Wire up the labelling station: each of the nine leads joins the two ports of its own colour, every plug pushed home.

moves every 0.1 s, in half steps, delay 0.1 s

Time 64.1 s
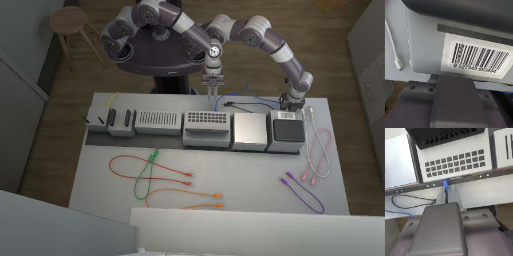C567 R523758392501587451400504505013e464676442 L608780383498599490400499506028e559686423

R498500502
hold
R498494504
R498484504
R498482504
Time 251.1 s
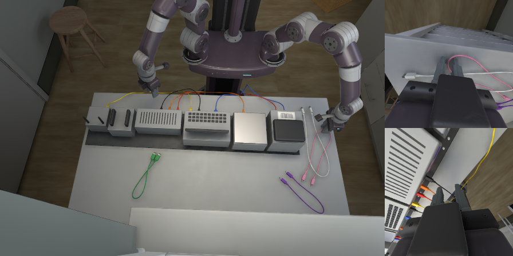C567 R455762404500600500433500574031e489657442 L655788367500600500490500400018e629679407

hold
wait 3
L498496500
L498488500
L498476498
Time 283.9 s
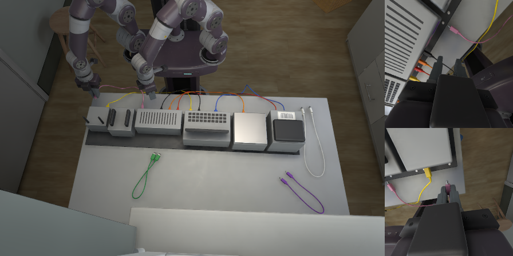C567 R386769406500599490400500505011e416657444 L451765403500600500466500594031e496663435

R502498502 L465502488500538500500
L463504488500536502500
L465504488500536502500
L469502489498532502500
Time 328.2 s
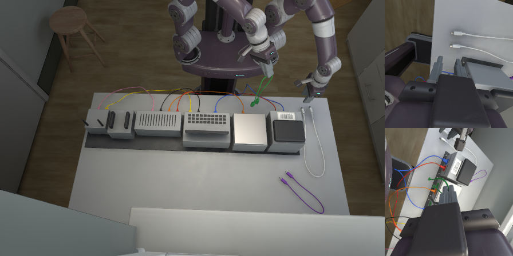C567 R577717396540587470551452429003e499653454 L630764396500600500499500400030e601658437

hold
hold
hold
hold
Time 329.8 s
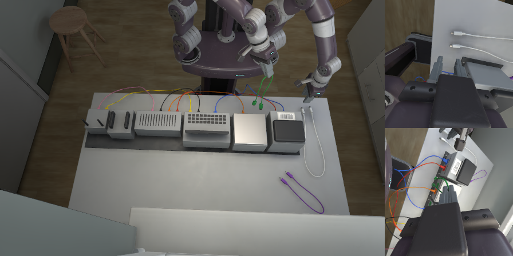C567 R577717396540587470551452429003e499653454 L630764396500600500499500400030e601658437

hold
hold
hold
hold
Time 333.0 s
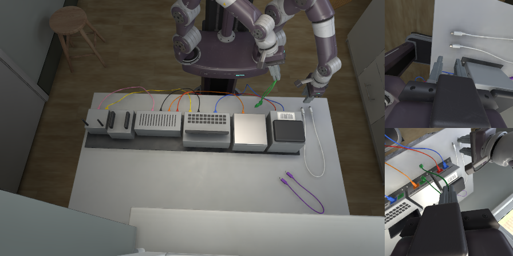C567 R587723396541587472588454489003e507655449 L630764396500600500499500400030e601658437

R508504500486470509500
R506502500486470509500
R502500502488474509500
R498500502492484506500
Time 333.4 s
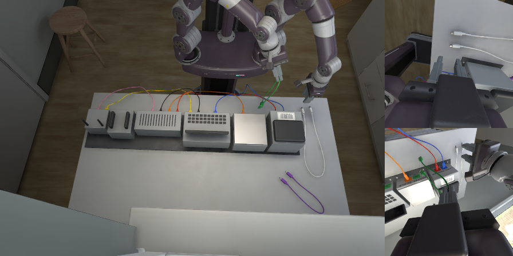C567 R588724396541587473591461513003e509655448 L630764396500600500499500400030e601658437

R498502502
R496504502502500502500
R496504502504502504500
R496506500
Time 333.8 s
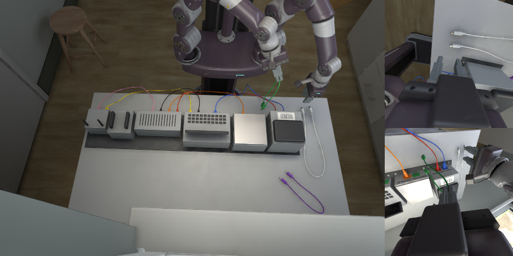C567 R588725396540588474592463514003e510655448 L630764396500600500499500400030e601658437

R496508500502500504500
R496510500
R496510502502500502500
R494512502502502502500
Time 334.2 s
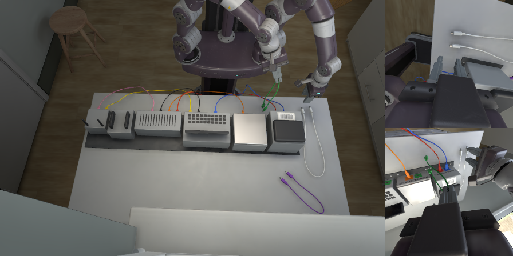C567 R588727396538589475593465514003e511656447 L630764396500600500499500400030e601658437

R494514500502502504500
R494514500502500504500
R492514500502500504500
R492516500502500504500
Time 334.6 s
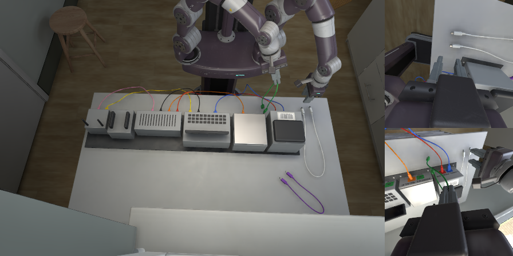C567 R587731396535591476594467513003e512656446 L630764396500600500499500400030e601658437

R492514502502502504500
R492514502502502504500
R490514500502500504500
R490512500502500504500
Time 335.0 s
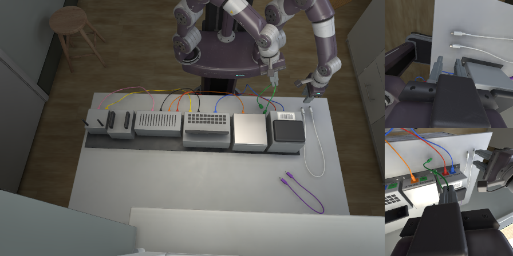C567 R586734396532592478595470512003e513657445 L630764396500600500499500400030e601658437

R490512500
R490512500502500502500
R488512501502500504500
R488512501502502504500
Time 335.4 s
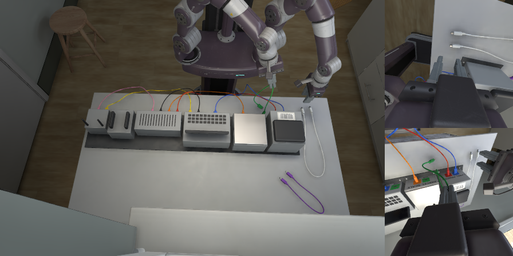C567 R584737396530593479595472511003e514657444 L630764396500600500499500400030e601658437

R488512501
R488512501502500502500
R486510503502500504500
R486510503
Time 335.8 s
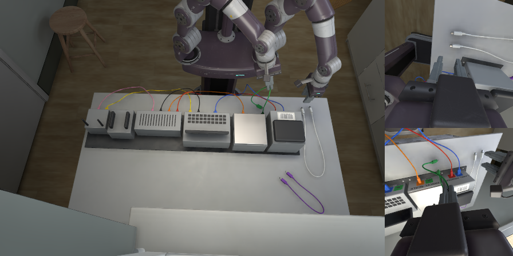C567 R581740396528594480596474510003e514657444 L630764396500600500499500400030e601658437

R486510501502502504500
R486510501
R486508501502500504500
R484508501502500504500
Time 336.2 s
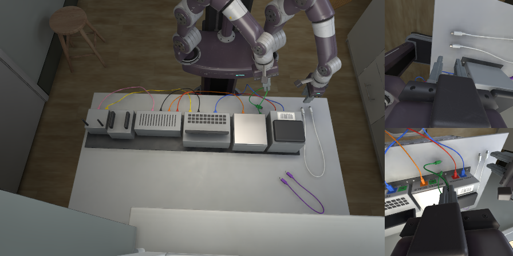C567 R579742396525595481597476509003e514657444 L630764396500600500499500400030e601658437

R484508501502500504500
R484508501502500504500
R484508501502502504500
R484508503502502504500
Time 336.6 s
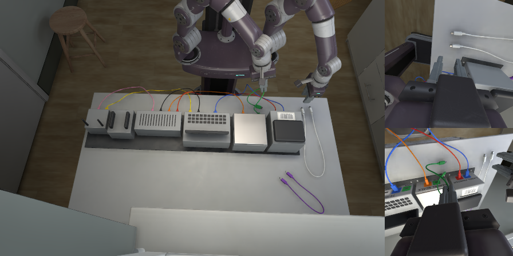C567 R576744396522596483597479508003e514657443 L630764396500600500499500400030e601658437

R484508503
R484508501500500502500
R484506501502500504500
R484506501
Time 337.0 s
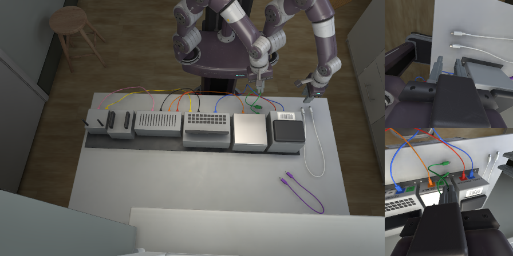C567 R573746396520597484598481507003e513658443 L630764396500600500499500400030e601658437

R484506501
R482506501502502504500
R482506501
R484506501502500504500
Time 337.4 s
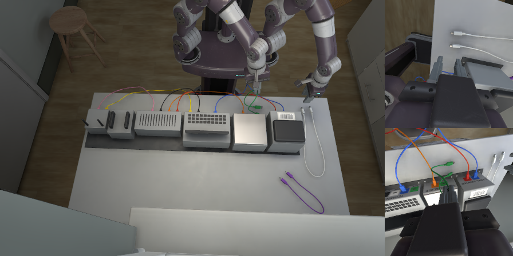C567 R570748396518597486598483506003e513657443 L630764396500600500499500400030e601658437

R484506503
R484506503500502502500
R484506501500502502500
R490504500
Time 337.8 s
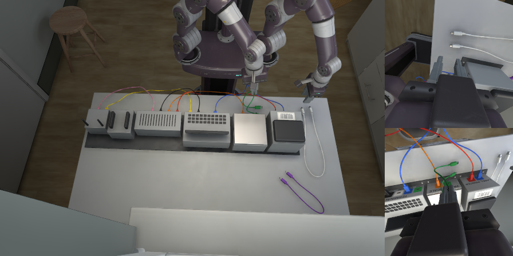C567 R567749396516598486599485505003e512657443 L630764396500600500499500400030e601658437

hold
hold
hold
R492502502
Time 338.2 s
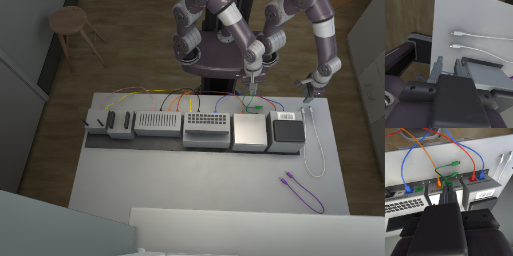C567 R566750396515598486599485505003e512657443 L630764396500600500499500400030e601658437

R486506501500500502500
R484506501
R484506501502500502500
R484506501502502504500
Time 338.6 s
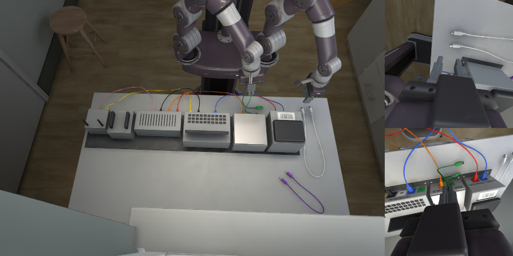C567 R564751396515598487599486506003e512657443 L630764396500600500499500400030e601658437

R484508503502502504500
R484508503502500504500
R484508503504500504500
R484508503
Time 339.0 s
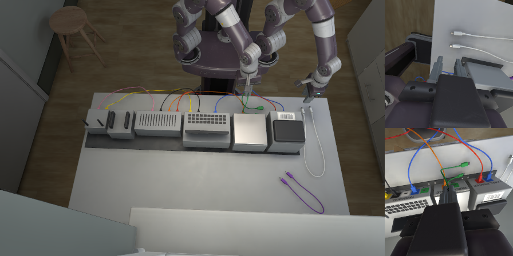C567 R560753396511599489599489504003e511658442 L630764396500600500499500400030e601658437

R484508501502500504500
R484508501502502504500
R486508503504502504500
R486508503
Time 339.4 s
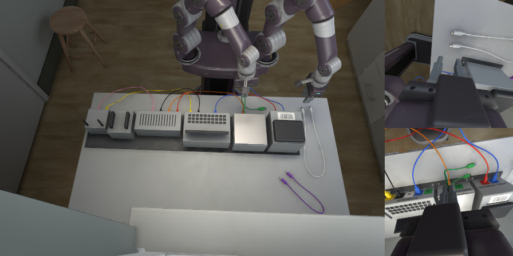C567 R558755396509599491600491503003e512658441 L630764396500600500499500400030e601658437

R484508503502500502500
R484508503502500502500
R484508503502500504500
R486508501
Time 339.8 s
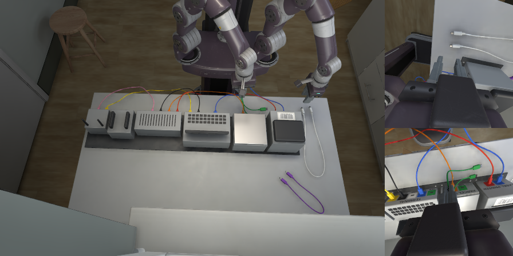C567 R555757397507600493600493503003e511658440 L630764396500600500499500400030e601658437

R486510501502502502500
R486508503502502502500
R484508503502500504500
R484508503502500504500
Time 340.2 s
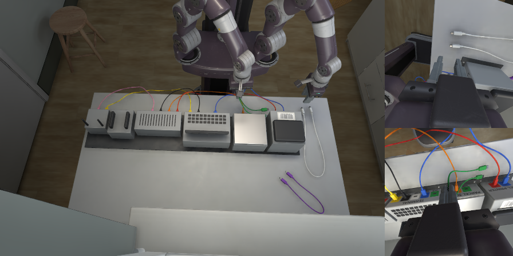C567 R552759397505600495600495503003e512659440 L630764396500600500499500400030e601658437

R486508503
R486508503502500502500
R486508503502500502500
R486510503502502502500
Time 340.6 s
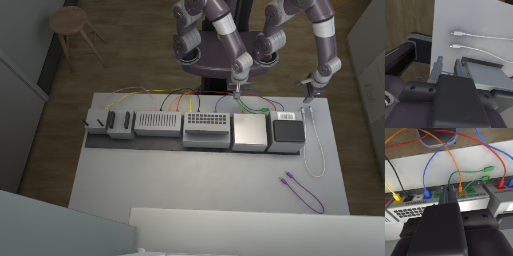C567 R549761397503600496600497502003e512659439 L630764396500600500499500400030e601658437

R486510501502502502500
R486508501502500502500
R486508503502500504500
R486510503502500504500
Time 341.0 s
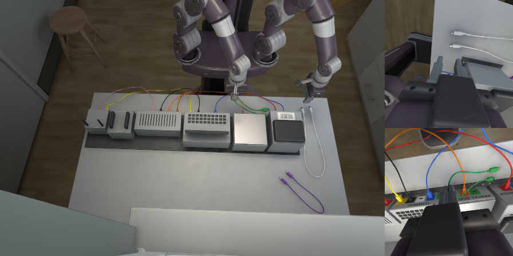C567 R546763398501600498600499502003e512659438 L630764396500600500499500400030e601658437

R486510503502502502500
R486510503502502500500
R488510501502500500500
R488510501
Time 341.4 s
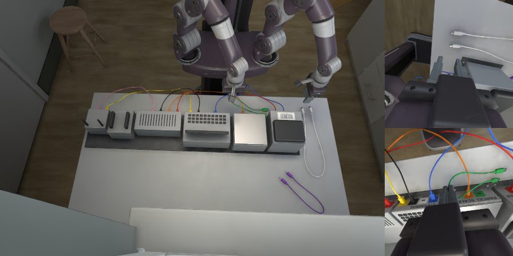C567 R544766398500600500600500501003e512660436 L630764396500600500499500400030e601658437

R488510503
R488512503
R488512501
R488510501500502502500
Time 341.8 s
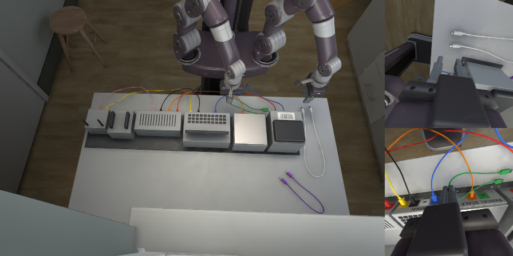C567 R542769398500600500600500501003e512661435 L630764396500600500499500400030e601658437

R490510500
R490512502
R488512503
R488512503
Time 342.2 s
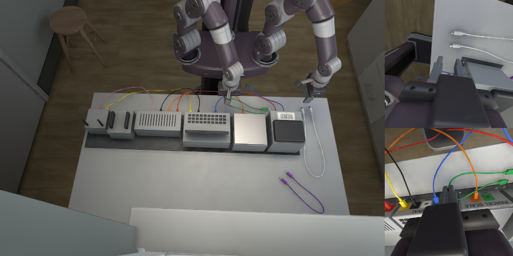C567 R540771398499600500600501500003e512661434 L630764396500600500499500400030e601658437

R490510500 L494498502
R490510500 L476498501
R488510503 L452500500
R488510503 L424502502
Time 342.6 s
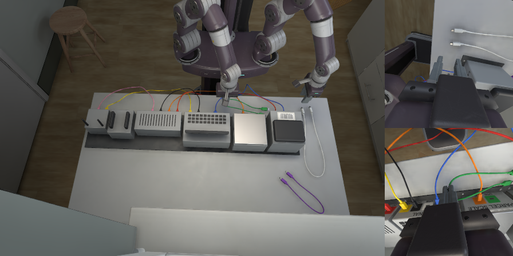C567 R538774398499600501600501500003e512662433 L625764396500600500499500400030e598658439

R490510500 L406502500e469490515
R492508500 L396502501e471492513
R494508500 L394502501e473494513
R494506502 L396502501500500502500e477498511
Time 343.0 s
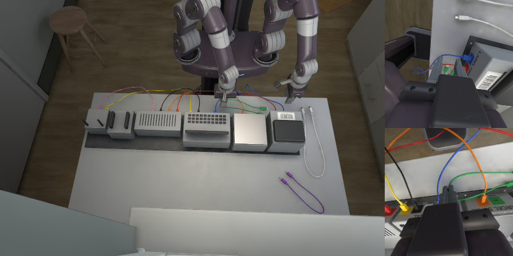C567 R536776398499600500600501500003e513662431 L604765396501600500499500400030e592656442

R494504502500502498500 L404502501e480500505
L422502502e486502501
L446502503e490502498
L470500501e496500498
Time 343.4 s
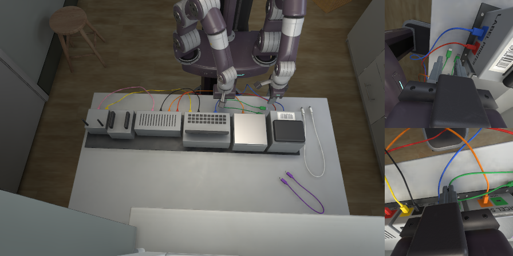C567 R535777398500600501600500499003e512663431 L587766396501600500499500400030e588656442

Le498500498
hold
hold
L498516500500504500500
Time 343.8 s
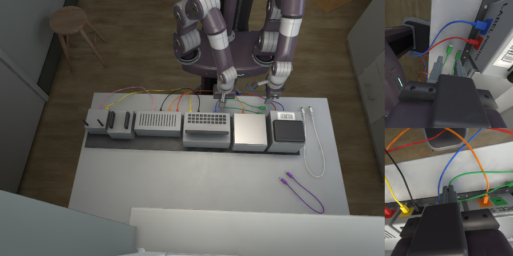C567 R535777398500600501600500499003e512662431 L586766396500600500499500400030e588656442

L496536500500510500500
L496552498500516500500
L496562498500520500500
L496558498500516500500
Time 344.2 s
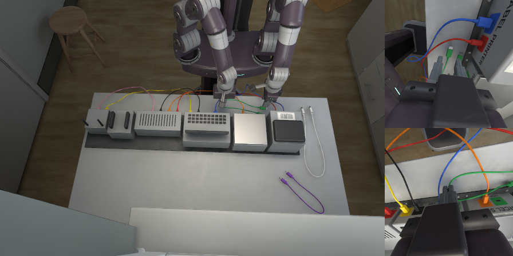C567 R535777398500600500600500499003e512662431 L585777396500600500488500401030e587660432

L496546500500510500500
L498538502
L500530502498502500500
L500516502
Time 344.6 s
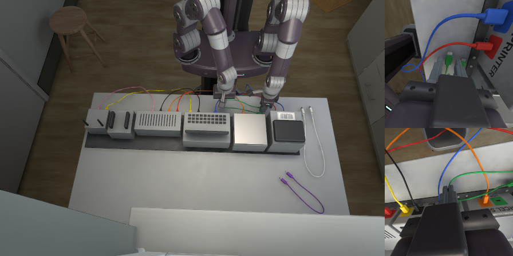C567 R535777398500600501600500499003e512662431 L585786396500600501484501401030e587664423

L500504500498500500486
L498504500
L498510502
L500512502
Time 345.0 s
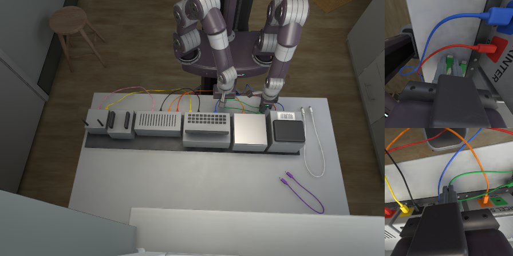C567 R535777398500600501600500499003e512662431 L585787396500600500484500401016e587665422

L500512502
L500512502500500500497
R500500500 L500512502500500500490
hold
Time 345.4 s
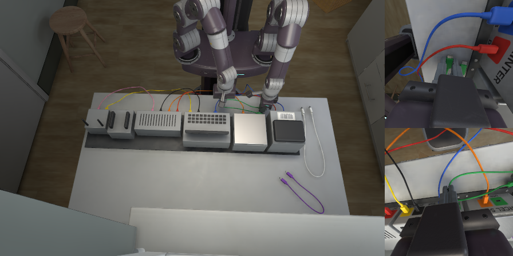C567 R535777398500600500600500499003e513662431 L585788396500600500484500401015e587666421

hold
hold
R500500500500500500525
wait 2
R500498498
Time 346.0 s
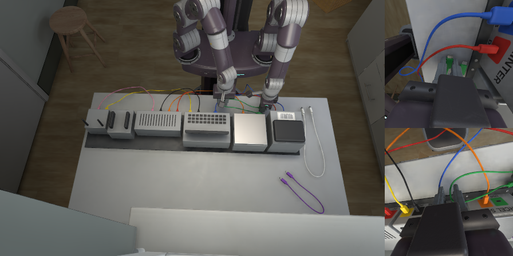C567 R535777398500600500600500499028e513663431 L585788396500600500484500401015e587666421

R500494498500508500500
R500486500500520500500
R500478500500530500500
R500476500500536500503
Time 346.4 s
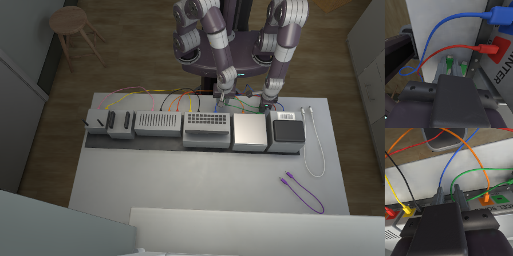C567 R535776398500600500600500492028e512662432 L585788396500600500484500401015e587666421

R502476498500540500500
R506476498500538500500
R510476498500538500500 L500502500500502500500
R516480499500538500500 L502484500500504500500
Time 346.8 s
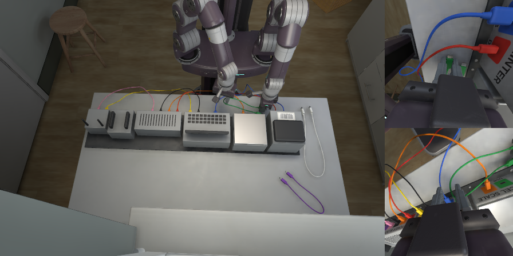C567 R536770398500600500592500462031e510660436 L585788396500600500483500401015e587666422

R520486499502538500500 L506466500500512500500
R522492501502540500500 L512454501500526500500
R522496499500540500500 L516452501500534500500
R524498499500538500500 L518454501500536500500
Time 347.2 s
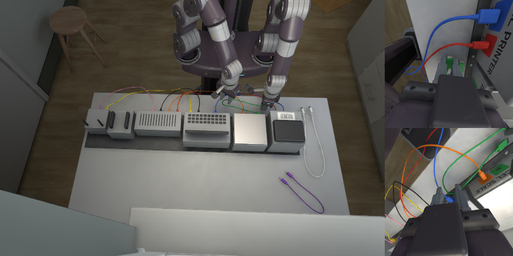C567 R540767398500600500579500439031e511660436 L586782396500600500473500404015e588662427

R524498499500538500500 L524458503502536500500
R524500499500538500500 L530464501502536498500
R524500499500538498500 L538472500500536498500
R522498499500538498500 L544480500500536500500
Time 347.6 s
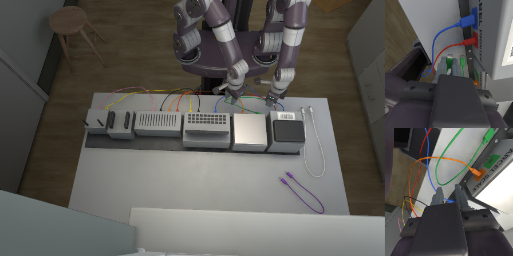C567 R546767397499600500556500417031e514661434 L593772396500600500446500416015e590658437

R522498499500538500500 L546488502500534500500
R524500499500538500500 L548496502500534498500
R524500499500538500500 L548500502500536498500
R524498499500540498500 L548500500500536498500
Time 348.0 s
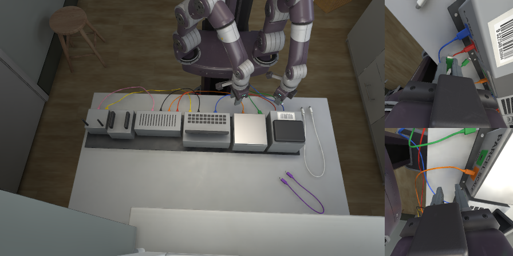C567 R551767397499600500530500405031e517662433 L603770396499600500426499433015e593657437

R522498499500540498500 L548500500500536498500
R522498499500538498500 L550500502500536498500
R524498499500538500500 L550498502500536498500
R524498499500538500500 L550498500500536498500
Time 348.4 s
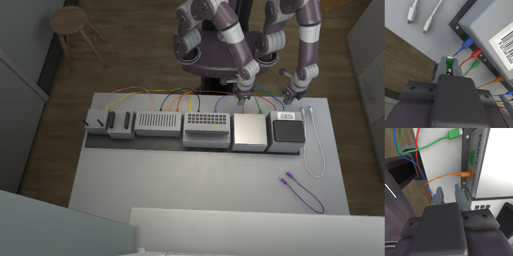C567 R555767396500600500504500400031e519663433 L612770396499600500412499452015e596658436

R522500499500538500500 L544500500500532498500
R522500499500538498500 L534500500500526498500
R522498501500538498500 L522500501500518498500
R522498501500538498500 L510498502
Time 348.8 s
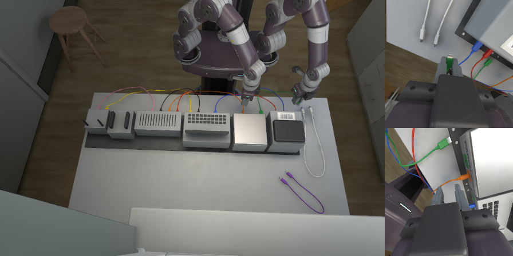C567 R561767396500600500476500403031e522664432 L622770395500600500403500475015e600659434

R522498499500538500500
R522498499500538500500 L498498502500500500500
R522498499500538498500
R522498499500538498500
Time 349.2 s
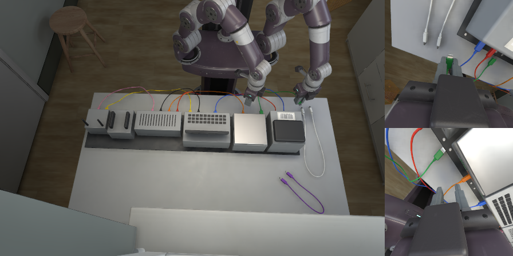C567 R567767395500600500446500416031e526666431 L624770395500600500402500478015e601659434

R524498499500540500500
R524498499500540500500
R520498499500536498500
R518498499500532498500
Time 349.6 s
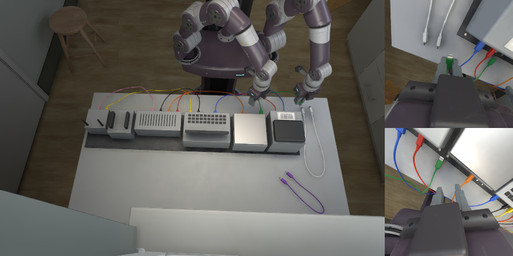C567 R572767395500600500424500435031e529668430 L624770395500600500402500478015e601659434

R512500501500522498500
R506498502500510500500
hold
hold
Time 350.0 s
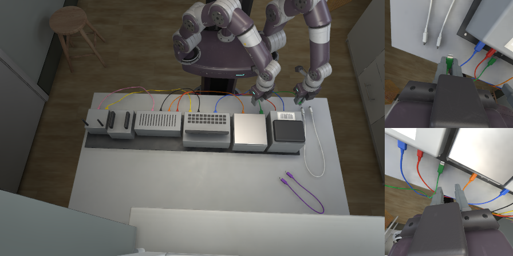C567 R575767394500600500416500446031e530668429 L624770395500600500402500478015e601659434

hold
R504498494496508498500
R513498487490518496500
R519498483486524497500
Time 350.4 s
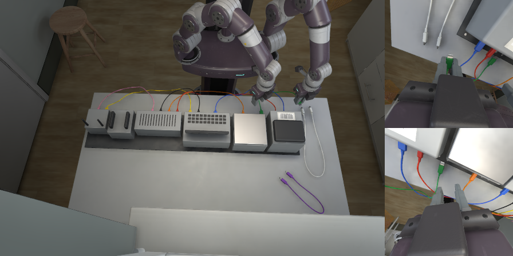C567 R576767393500600498413499450031e531669430 L624770395500600500402500478015e601659434

R519498481484526497500
R521498481482528495500
R521498481484528493500
R521498481484528493500
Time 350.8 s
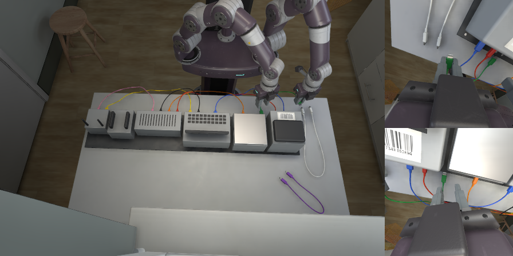C567 R580767389502599486405497468031e533670431 L624770395500600500402500478015e601659434

R519498481484526493500
R517498483486522493500
R511498487488518493500
R506498494
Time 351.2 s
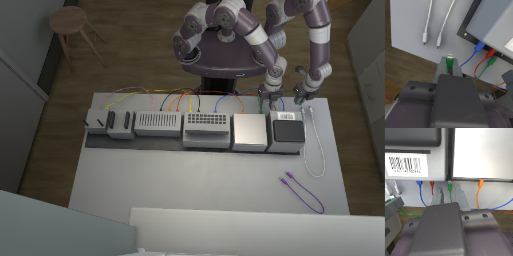C567 R585767385503597475401499486031e535671431 L624770395500600500402500478015e601659434

R502498500498504498500
hold
L498498500
R498500502
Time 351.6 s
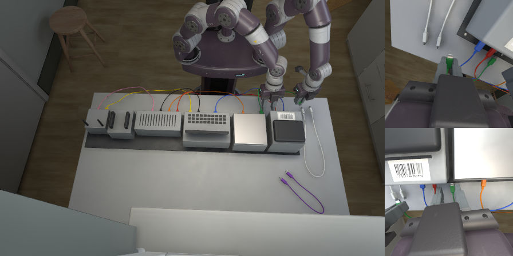C567 R585767385503596473401500490031e536671431 L624770395500600500402500478015e601659434

R494514508506500500500
R493532516512502501500
R491550524518506501500
R491560528520508501500
